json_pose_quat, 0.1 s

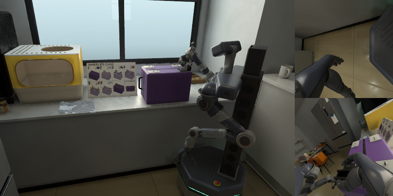R 361 -154 985, -63 67 -39, 71 70 4, 47, tips 16 15 125, 24 77 126, 6 77 125, -10 41 58, -22 41 52. L 127 305 428, -44 26 -86, -90 -4 44, 96, tips 15 12 123, 21 -106 124, 4 -106 125, -13 -107 122, -28 -104 102. Base. Camera -166 1372 1392, 46 -79 -41, -86 -51 3
{"right": {"position": [0.361, -0.154, 0.985], "rotation": [0.503, -0.314, -0.772, -0.229], "gripper": 0.047, "thumb": [0.016, 0.015, 0.125], "index": [0.024, 0.077, 0.126], "middle": [0.006, 0.077, 0.125], "ring": [-0.010, 0.041, 0.058], "little": [-0.022, 0.041, 0.052]}, "left": {"position": [0.127, 0.305, 0.428], "rotation": [0.068, 0.674, -0.690, -0.255], "gripper": 0.096, "thumb": [0.015, 0.012, 0.123], "index": [0.021, -0.106, 0.124], "middle": [0.004, -0.106, 0.125], "ring": [-0.013, -0.107, 0.122], "little": [-0.028, -0.104, 0.102]}, "base": [0.000, 0.000, 0.000]}

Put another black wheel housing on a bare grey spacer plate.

{"right": {"position": [0.374, -0.159, 1.005], "rotation": [0.498, -0.331, -0.765, -0.239], "gripper": 0.054, "thumb": [0.016, 0.011, 0.125], "index": [0.023, 0.081, 0.126], "middle": [0.006, 0.081, 0.125], "ring": [-0.010, 0.040, 0.064], "little": [-0.022, 0.040, 0.056]}}
